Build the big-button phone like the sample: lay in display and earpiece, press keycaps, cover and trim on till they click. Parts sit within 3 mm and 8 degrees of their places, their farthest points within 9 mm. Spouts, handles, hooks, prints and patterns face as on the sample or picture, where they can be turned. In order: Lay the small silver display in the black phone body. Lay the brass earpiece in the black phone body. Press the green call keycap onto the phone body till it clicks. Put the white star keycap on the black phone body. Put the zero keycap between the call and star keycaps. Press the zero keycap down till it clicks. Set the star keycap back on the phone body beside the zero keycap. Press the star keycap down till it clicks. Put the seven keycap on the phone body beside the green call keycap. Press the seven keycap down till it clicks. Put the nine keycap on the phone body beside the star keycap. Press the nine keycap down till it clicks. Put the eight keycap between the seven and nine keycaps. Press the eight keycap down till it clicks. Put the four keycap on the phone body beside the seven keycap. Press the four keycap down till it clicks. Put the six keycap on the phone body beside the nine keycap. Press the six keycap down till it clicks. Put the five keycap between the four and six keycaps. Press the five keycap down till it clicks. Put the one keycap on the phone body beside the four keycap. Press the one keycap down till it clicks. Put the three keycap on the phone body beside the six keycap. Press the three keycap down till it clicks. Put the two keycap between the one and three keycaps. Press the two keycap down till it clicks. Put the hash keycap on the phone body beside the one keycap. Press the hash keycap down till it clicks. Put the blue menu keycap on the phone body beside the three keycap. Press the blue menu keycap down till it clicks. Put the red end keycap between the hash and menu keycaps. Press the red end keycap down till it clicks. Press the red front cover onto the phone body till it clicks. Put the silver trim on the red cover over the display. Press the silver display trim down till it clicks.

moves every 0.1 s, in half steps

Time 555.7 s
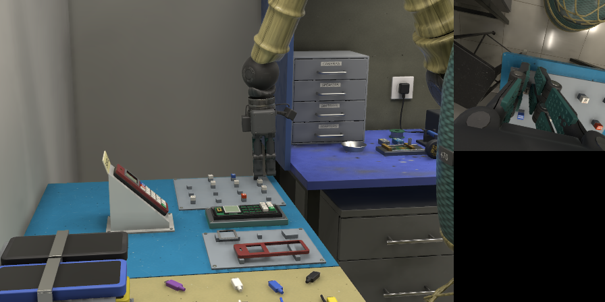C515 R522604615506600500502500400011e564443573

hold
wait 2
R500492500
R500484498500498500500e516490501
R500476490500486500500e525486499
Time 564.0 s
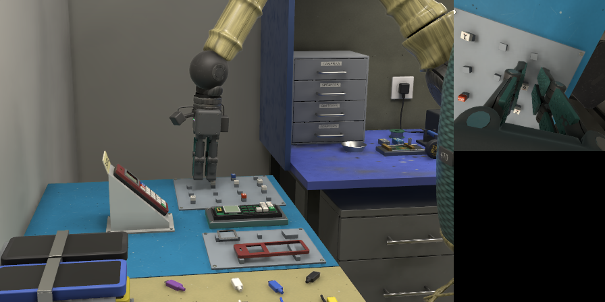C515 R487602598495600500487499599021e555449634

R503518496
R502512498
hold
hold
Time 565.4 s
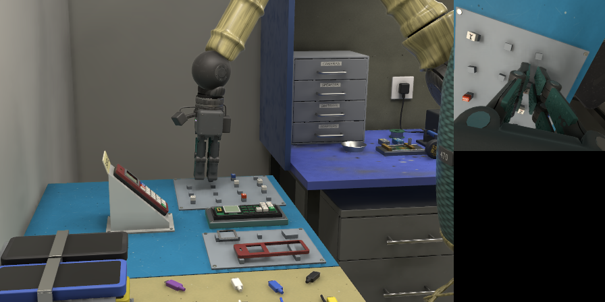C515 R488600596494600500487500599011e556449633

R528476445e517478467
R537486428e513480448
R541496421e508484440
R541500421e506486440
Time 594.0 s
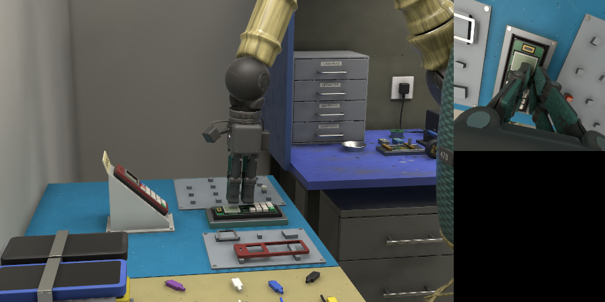C515 R506600552495600500486499599011e559443597

hold
R500504498
R500510500
R500510500
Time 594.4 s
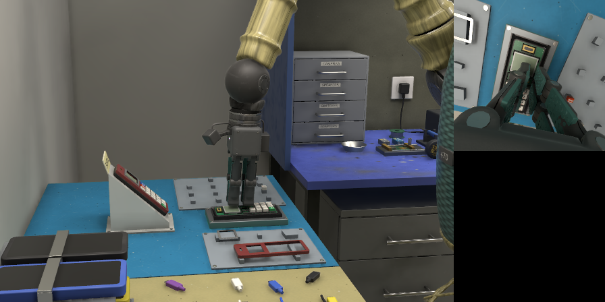C515 R506601552495600500486499599011e558443597

R500506500
R500502500
hold
hold
R500500500500500500510
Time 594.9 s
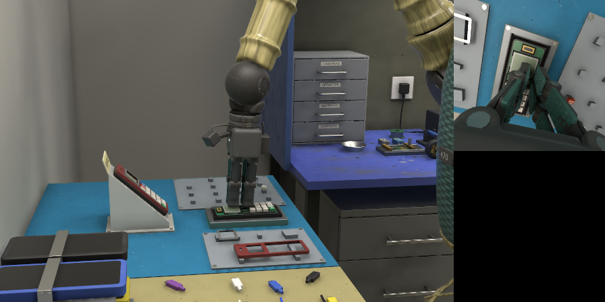C515 R506602552495600500486499599011e558443596

R500500500500500500505
hold
hold
hold
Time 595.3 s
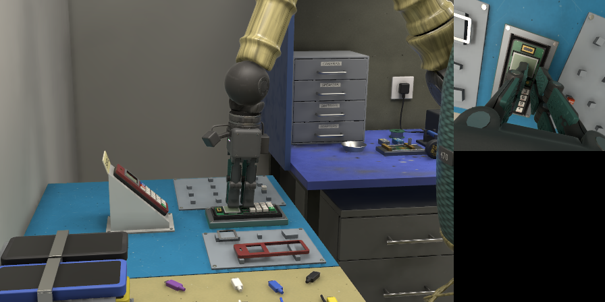C515 R506602552495600500486499599016e558444596

hold
R502496498501500496500
R502490500500500492500e487506532
R502490500500500492484e487508532
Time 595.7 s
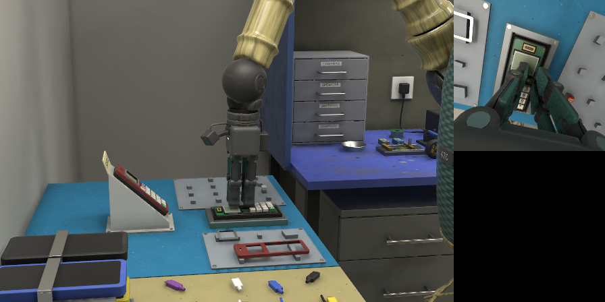C515 R506601552499600500486500599016e557444599

Re492504517
hold
hold
R502504500
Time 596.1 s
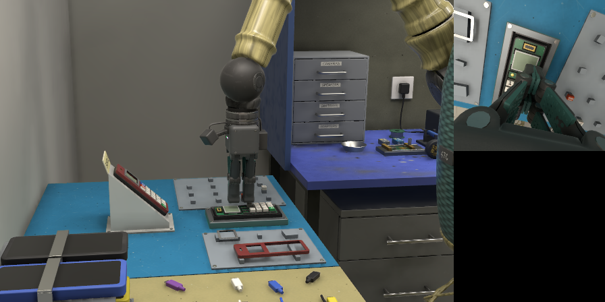C515 R507601552500600500486500599000e556444601

R502508502
R502510500
R500510498
R500516500
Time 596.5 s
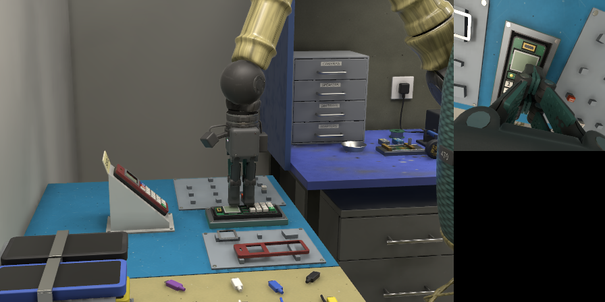C515 R507602552500600500486500599000e555445601

R500530500
R500534500
hold
R502534500
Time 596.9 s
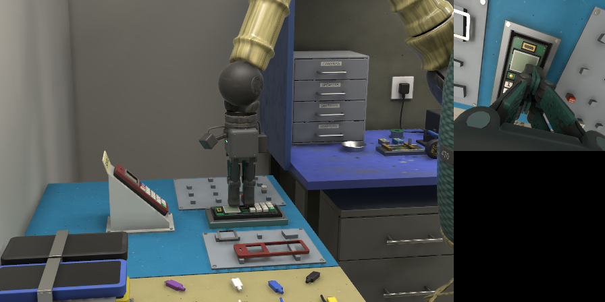C515 R507602552501600501486500599000e554446601

hold
hold
R502516500
R502500500
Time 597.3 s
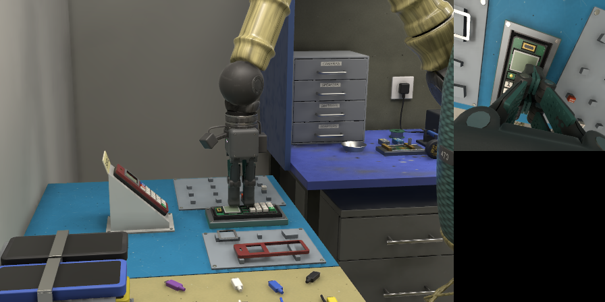C515 R507602552501600500486500599000e554446601

R502490500
R500484502502502500515
R500484512500514500500
R497488526500530500500
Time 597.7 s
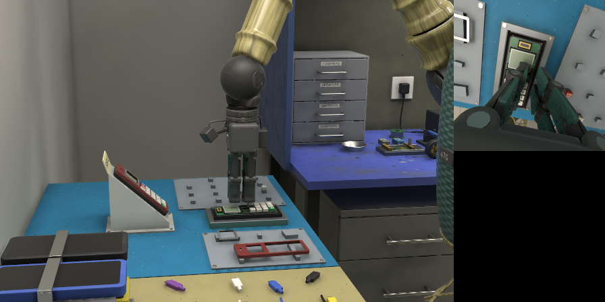C515 R507599554500600500494500600021e557444601

R498492540500546500500e520486500
R498494549500562500500e524486495
R499498555500580500500e526484481
R501498555500592500500e529484469
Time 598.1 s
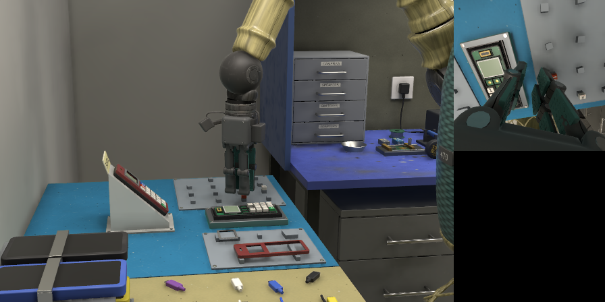C515 R506598565500600500545500589021e562440600

R503498556500596500500e528486463
R503500554502596500500e525488460
R506500552502596500500e521492459
R507500553500596500500
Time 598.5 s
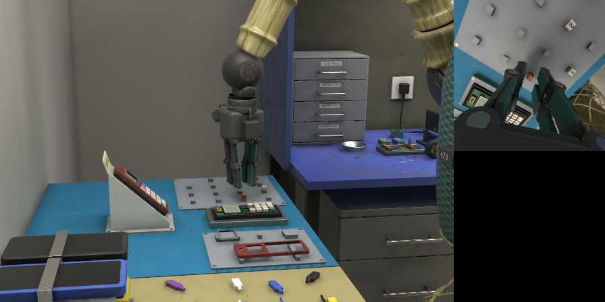C515 R508598577500600500594500535021e568438592

R508500549500596500500
R507500546502596500500
R507500544502596498500
R508500542500596498500e509504457
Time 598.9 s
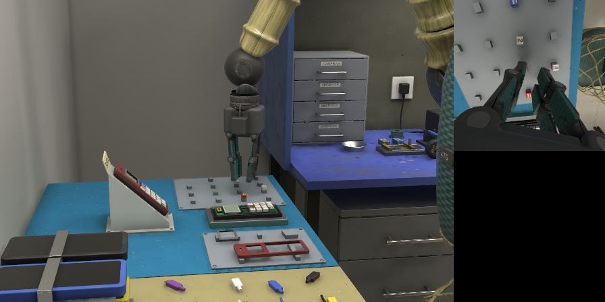C515 R509598587501600500593499462021e571437582

R508500542500596500500e505506458
R506502540502596500500e502510451
R505502536502594500500e498514449
R503504533500586500500
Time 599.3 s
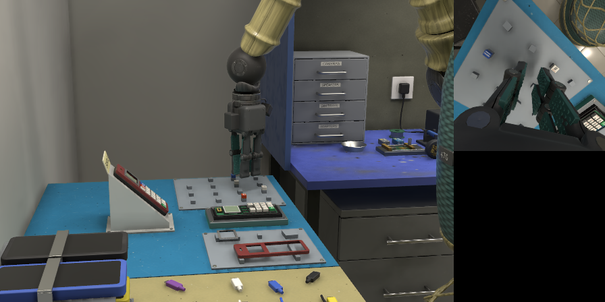C515 R511599596501600499544499410021e571439573

R500508529500572500500
R499510522500556500500e488514481
R500510512502538500500e491506506
R501508504502522500500e492502507
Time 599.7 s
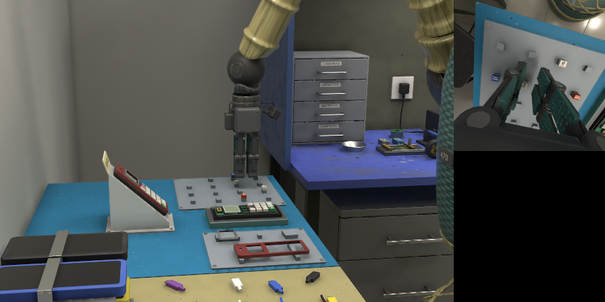C515 R510601600501600499507499400021e569442570

R502504500500510500500
hold
hold
hold
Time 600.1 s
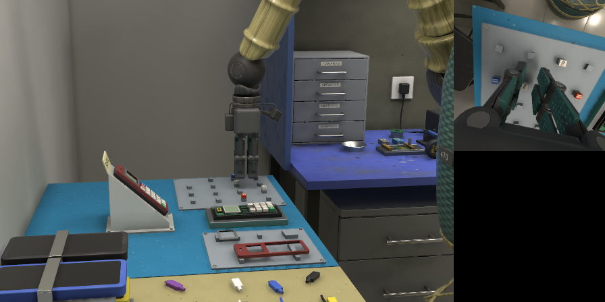C515 R511601600501600499505499400021e568442570

R500508502
R499518504
R497518504
R500512500
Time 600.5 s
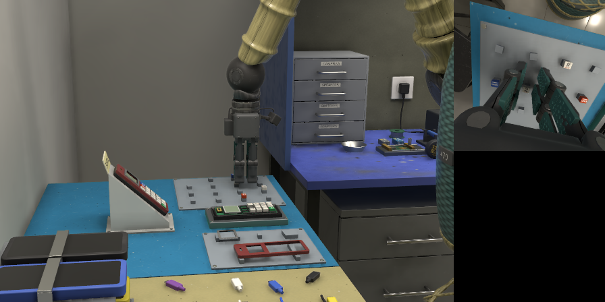C515 R510604600501600499505499400021e565443571

R500504498
hold
R500500500500500500488
hold
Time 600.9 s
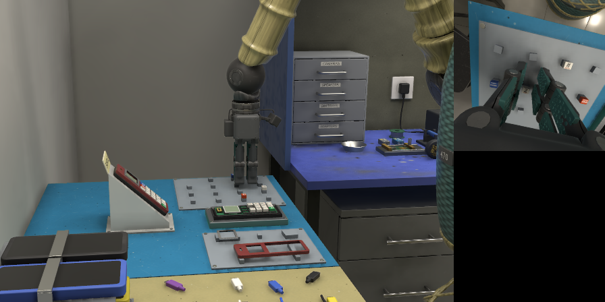C515 R510605600501600499505499400016e565444571

hold
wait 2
R500498500500500500497
hold
hold
